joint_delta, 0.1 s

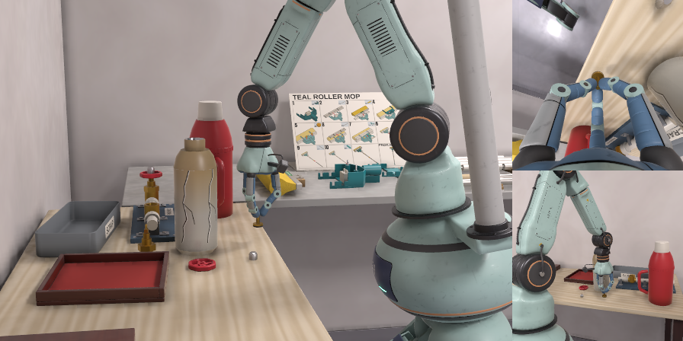R joints 19 9 133 7 29 -29, 298 -111 851, 0 0 -100, 100 7 0, 4, tips 0 -10 146, 9 5 146, -8 4 146. Torso joints 201. Base. Camera 373 1413 1227, -5 -98 -18, -100 5 0

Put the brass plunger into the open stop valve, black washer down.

R504470491493540505496t500504498i494497496m507496496
